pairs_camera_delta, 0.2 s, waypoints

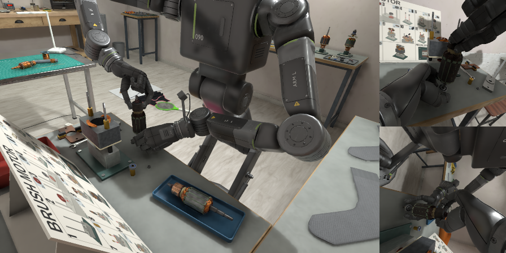R -163 -68 713, 13 97 -18, 97 -9 21, 24, tips 16 27 124, 25 67 125, 6 66 124, -10 43 56, -22 42 51. L -168 46 773, -70 30 65, 64 -16 75, 20, tips 15 -22 124, 15 -70 126, 6 -44 74, -9 -40 66, -21 -39 59. Base. Camera 1303, 6 -85 -52

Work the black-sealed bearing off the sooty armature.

R: position x=+1 y=+0 z=+1 rotation rx=-0.2 ry=-0.1 rz=+0.0 grip=-14 thumb thumb_x=+1 thumb_y=+27 thumb_z=-9 index index_x=-2 index_y=-12 index_z=-4 middle middle_x=-1 middle_y=-14 middle_z=-6 ring ring_x=+0 ring_y=+0 ring_z=+0 little little_x=+0 little_y=+0 little_z=+0 | L: position x=+0 y=-4 z=+0 rotation rx=+1.9 ry=+1.4 rz=-2.1 grip=-1 thumb thumb_x=+0 thumb_y=+0 thumb_z=+0 index index_x=+0 index_y=+1 index_z=+0 middle middle_x=+0 middle_y=+0 middle_z=+0 ring ring_x=+0 ring_y=+0 ring_z=+0 little little_x=+0 little_y=+0 little_z=+0 | base forward=+0 left=+0 turn_left=+0.0
